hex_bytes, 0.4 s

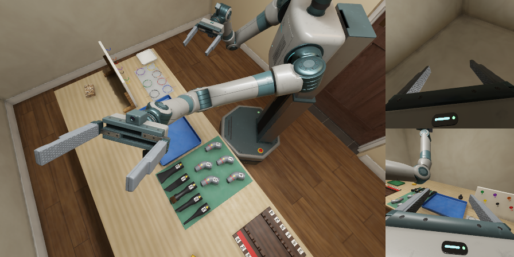R 10 643 760, -57 19 -80, -80 7 59, 128. L -152 250 59, -18 -70 -69, 97 1 -26, 128. Camera 995, -1 90 43, 100 1 0

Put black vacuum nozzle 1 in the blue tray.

8008008008008008000007FE682652B68529BE3000
